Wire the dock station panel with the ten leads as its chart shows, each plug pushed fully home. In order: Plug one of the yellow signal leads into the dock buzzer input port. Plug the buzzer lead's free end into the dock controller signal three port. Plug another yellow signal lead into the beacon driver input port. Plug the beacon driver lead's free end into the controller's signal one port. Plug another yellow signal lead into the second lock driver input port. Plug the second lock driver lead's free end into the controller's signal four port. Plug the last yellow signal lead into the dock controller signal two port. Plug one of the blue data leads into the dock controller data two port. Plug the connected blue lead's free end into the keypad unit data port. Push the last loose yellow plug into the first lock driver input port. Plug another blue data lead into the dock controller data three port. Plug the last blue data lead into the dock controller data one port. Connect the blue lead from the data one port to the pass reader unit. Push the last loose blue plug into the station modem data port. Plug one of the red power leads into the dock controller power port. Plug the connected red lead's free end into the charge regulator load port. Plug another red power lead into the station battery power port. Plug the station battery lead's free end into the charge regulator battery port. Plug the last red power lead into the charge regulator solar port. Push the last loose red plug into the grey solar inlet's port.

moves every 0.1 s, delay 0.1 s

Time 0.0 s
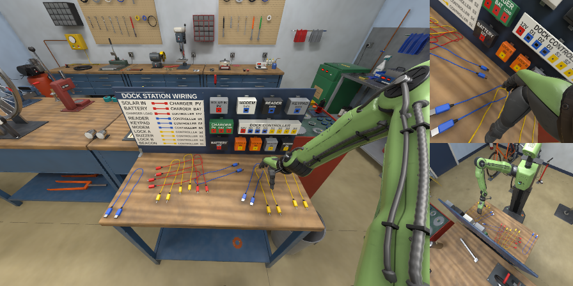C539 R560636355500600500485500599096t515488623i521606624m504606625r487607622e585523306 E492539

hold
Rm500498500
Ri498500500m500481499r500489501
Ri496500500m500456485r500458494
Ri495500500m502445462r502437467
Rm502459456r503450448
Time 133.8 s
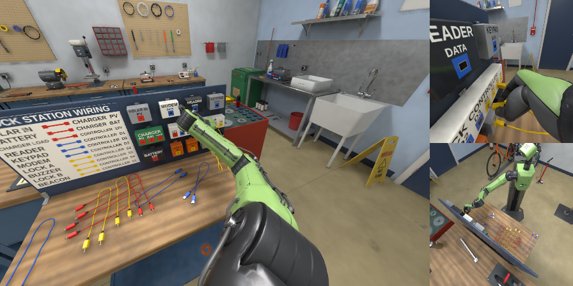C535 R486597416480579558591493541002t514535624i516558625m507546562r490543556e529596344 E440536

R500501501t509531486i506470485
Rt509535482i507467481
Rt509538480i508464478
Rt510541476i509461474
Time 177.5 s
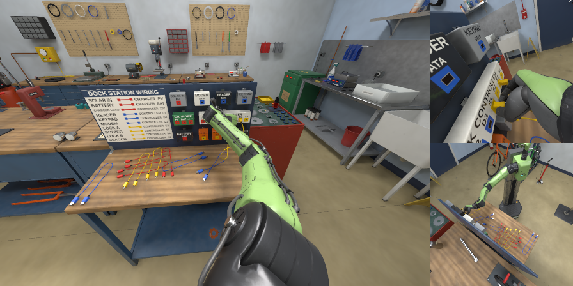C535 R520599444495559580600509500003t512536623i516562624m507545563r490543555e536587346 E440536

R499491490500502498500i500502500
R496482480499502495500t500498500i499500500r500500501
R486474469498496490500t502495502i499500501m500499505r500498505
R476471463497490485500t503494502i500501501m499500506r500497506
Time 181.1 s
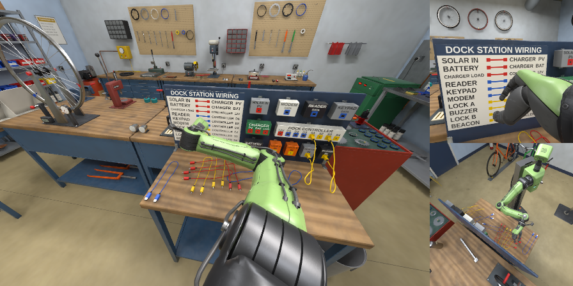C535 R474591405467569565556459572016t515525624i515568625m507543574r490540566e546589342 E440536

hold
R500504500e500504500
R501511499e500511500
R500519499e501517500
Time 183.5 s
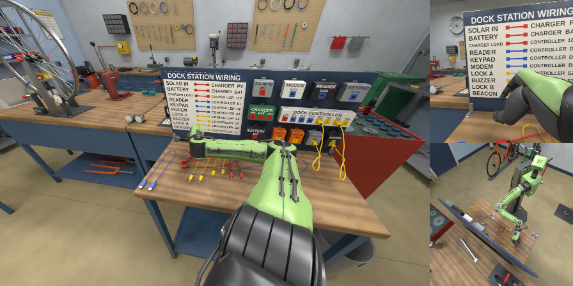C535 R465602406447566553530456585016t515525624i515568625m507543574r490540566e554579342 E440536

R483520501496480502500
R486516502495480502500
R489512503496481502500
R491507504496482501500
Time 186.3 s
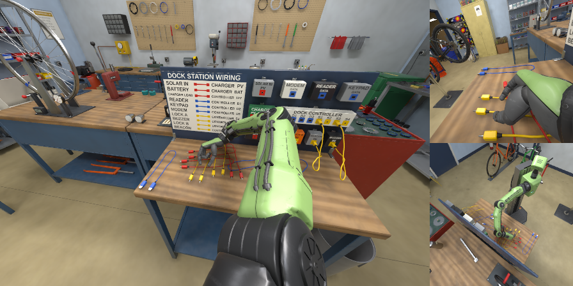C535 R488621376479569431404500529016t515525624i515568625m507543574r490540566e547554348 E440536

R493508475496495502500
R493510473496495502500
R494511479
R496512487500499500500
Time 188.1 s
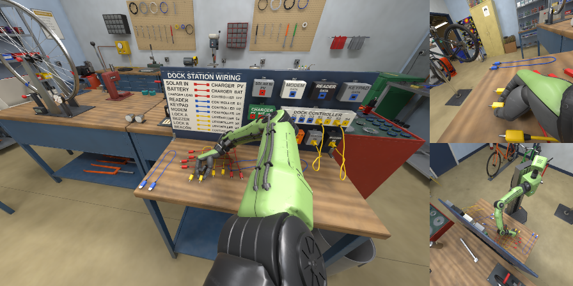C535 R485628363482565426403499523004t515533625i516560626m507543574r490540566e549556347 E440536

Rt502524490i504477489m500500497r500500497
Rt503527488i505474487m500500497
Rt503527488i504473487m500500497r500500497
Rm500500497r500500497
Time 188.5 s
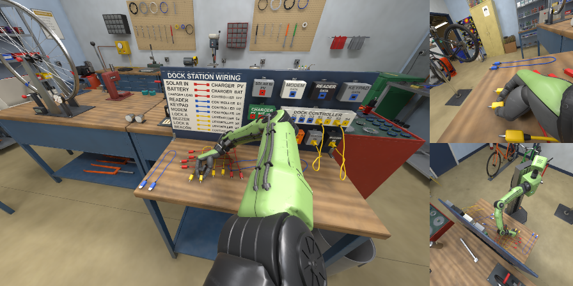C535 R485628363482565426403499523000t514535624i520557625m507544571r490540563e549556347 E440536

Rm500500497
Rm500500497r500501497
R499495500499499500500
R497484500497497501500m500500497r500501497
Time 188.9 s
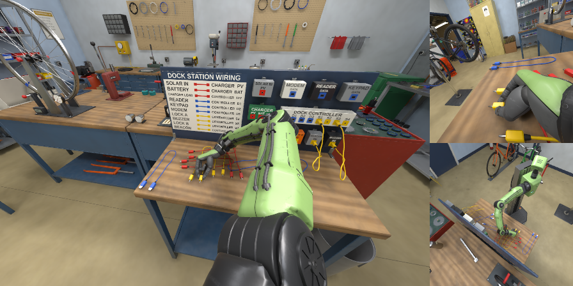C535 R485628363482565426403499523000t514535624i516558625m507544567r490541560e549556347 E440536

R493469499494495503500
R489456496492494504500
R484449491491493505500m500501498r500501499
R479450485491494505500
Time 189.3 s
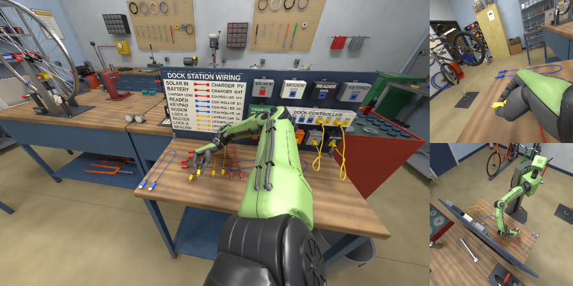C535 R482615362485559420401497516000t514535624i516558625m507544565r490542557e547553348 E440536

R476452481492495505500
R474453480494496505500
R477451485498497504500
R485447496501497503500
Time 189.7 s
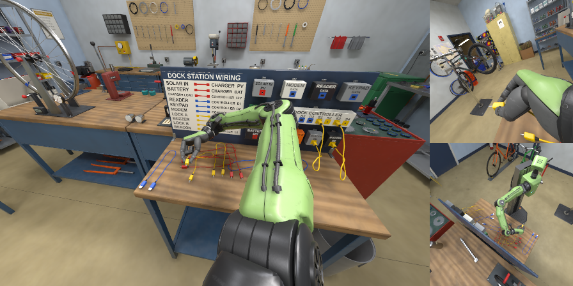C535 R472594355488549414401492509001t514535624i516558625m507545563r490543556e547547347 E440536

R494444506504498501500
R501444513507499499500
R506444516508500498500
R510445516508501498500
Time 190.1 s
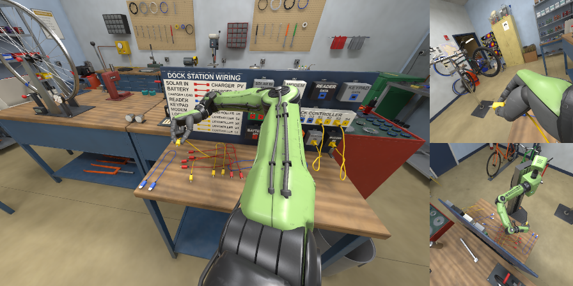C535 R468570357490555417401490505001t514535624i516558625m507545563r490543556e545536345 E440536

R513445515509502498500
R515445514509503497500
R516445513508505497500
R517447513506508497500
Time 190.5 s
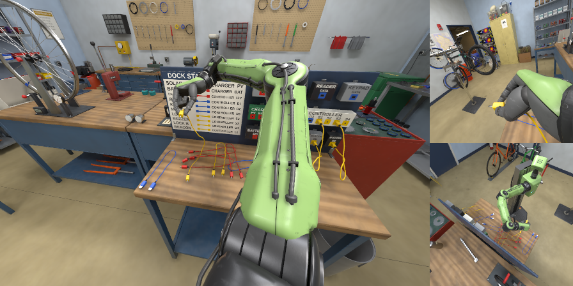C535 R474546364490566425401493507001t514535624i516558625m507545563r490543556e543522341 E440536

R520447514505511497500
R521449516504514497500
R519448515505516499500
R513446509507516501500
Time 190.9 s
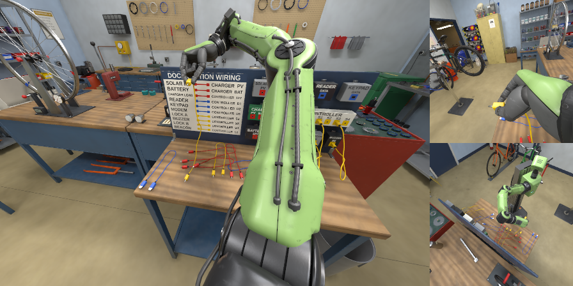C535 R482523371481572433403496523001t514535624i516558625m507545563r490543556e540513336 E440536

R507444501510514504500
R503442494513511506500
R501448490513509507500
R500462490510506505500
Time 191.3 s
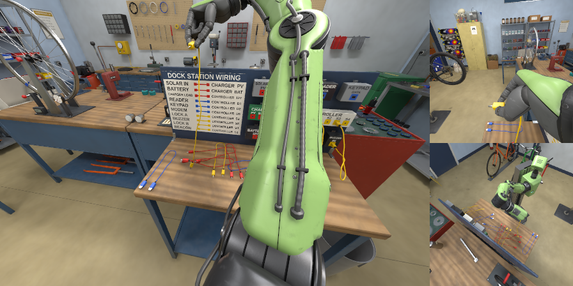C535 R485498374464579450410486542001t514535624i516558625m507545563r490543556e538503330 E440536

R499477494506503503500
R499490498503501502500
hold
hold
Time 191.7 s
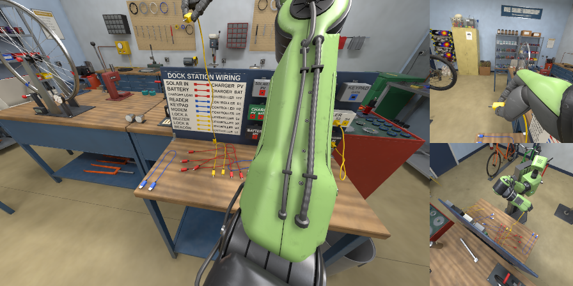C535 R485487371457582461414476545001t514535624i516558625m507545563r490543556e538498325 E440536

hold
hold
hold
hold
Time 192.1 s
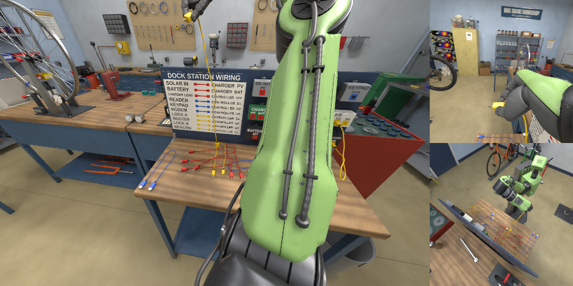C535 R485487371457582461414476545001t514535624i516558625m507545563r490543556e538498325 E440536

hold
hold
hold
hold
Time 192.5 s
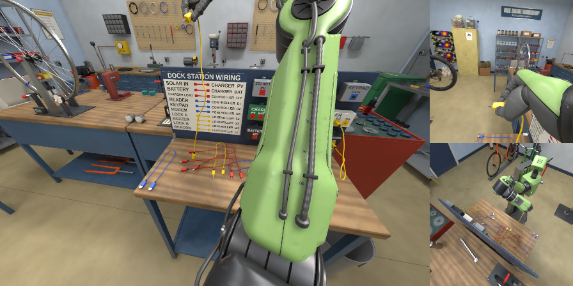C535 R485487371457582461414476545001t514535624i516558625m507545563r490543556e538498325 E440536

hold
hold
hold
hold
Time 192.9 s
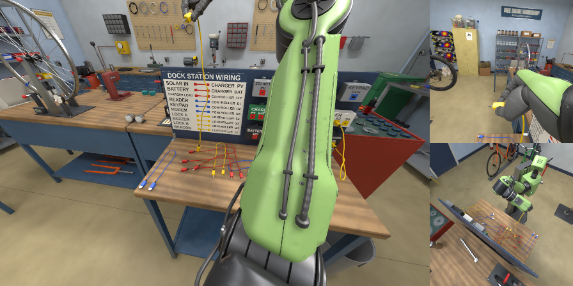C535 R485487371457582461414476545001t514535624i516558625m507545563r490543556e538498325 E440536

hold
hold
hold
hold
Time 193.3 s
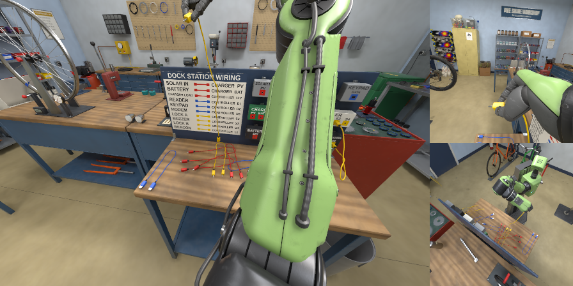C535 R485487371457582461414476545001t514535624i516558625m507545563r490543556e538498325 E440536

hold
hold
hold
hold
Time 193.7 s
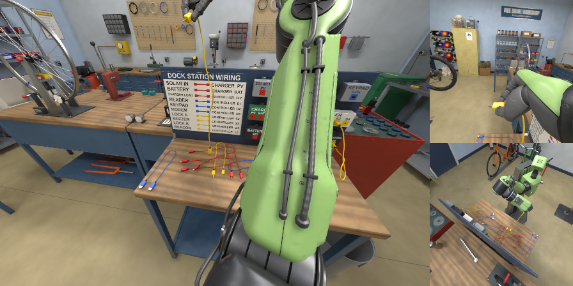C535 R485487371457582461414476545001t514535624i516558625m507545563r490543556e538498325 E440536

hold
Rt505527488r500501500
hold
hold
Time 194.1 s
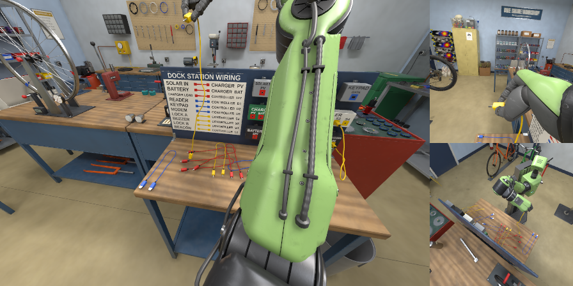C535 R485487371457582461414476545001t514535624i516558625m507545563r490543556e538498325 E440536

hold
hold
hold
hold
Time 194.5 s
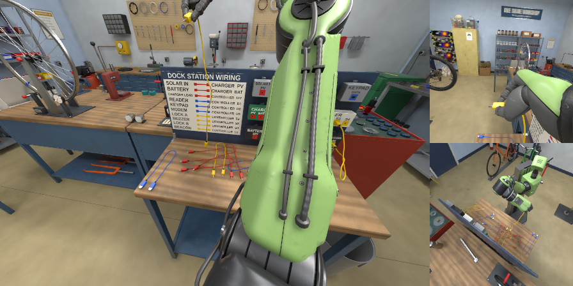C535 R485487371457582461414476545001t514535624i516558625m507545563r490543556e538498325 E440536

hold
hold
hold
hold
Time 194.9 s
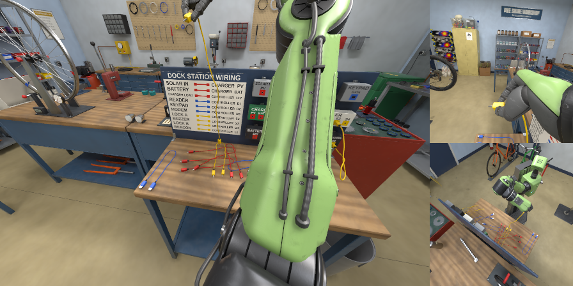C535 R485487371457582461414476545001t514535624i516558625m507545563r490543556e538498325 E440536

hold
hold
hold
hold
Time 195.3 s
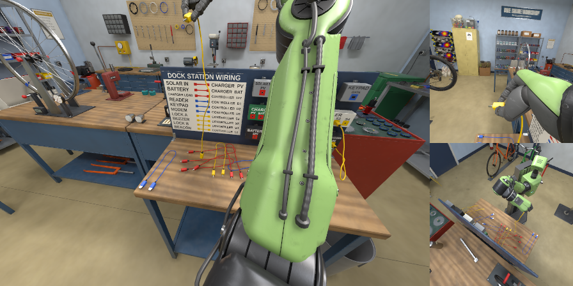C535 R485487371457582461414476545001t514535624i516558625m507545563r490543556e538498325 E440536

hold
hold
hold
hold
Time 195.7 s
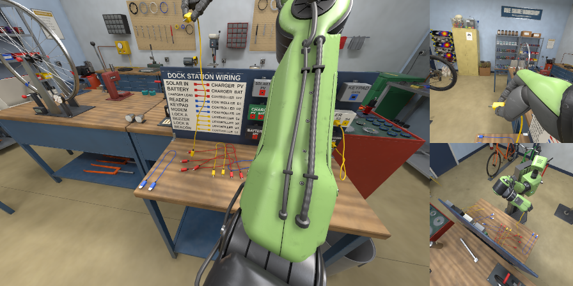C535 R485487371457582461414476545001t514535624i516558625m507545563r490543556e538498325 E440536

hold
hold
hold
hold
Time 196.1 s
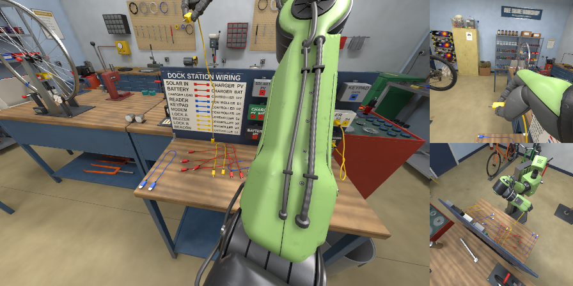C535 R485487371457582461414476545001t514535624i516558625m507545563r490543556e538498325 E440536

hold
hold
hold
hold
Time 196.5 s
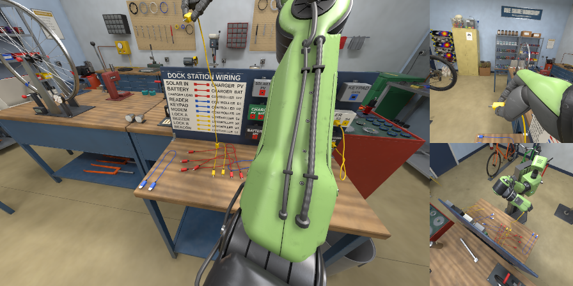C535 R485487371457582461414476545001t514535624i516558625m507545563r490543556e538498325 E440536

hold
hold
hold
hold
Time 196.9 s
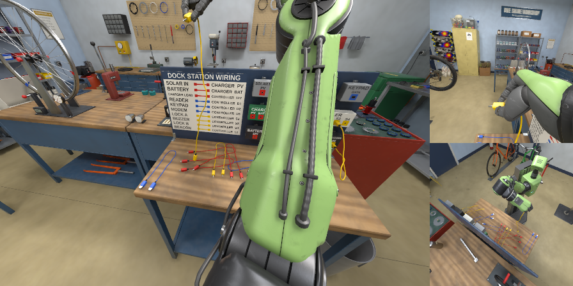C535 R485487371457582461414476545001t514535624i516558625m507545563r490543556e538498325 E440536

hold
hold
hold
hold
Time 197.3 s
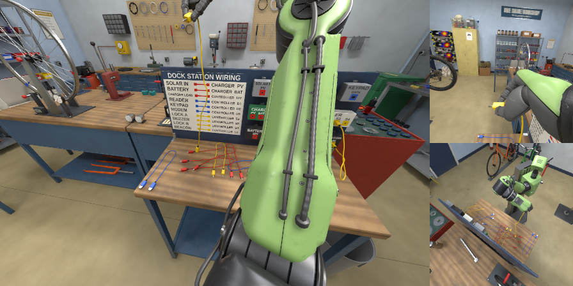C535 R485487371457582461414476545001t514535624i516558625m507545563r490543556e538498325 E440536

hold
hold
hold
hold
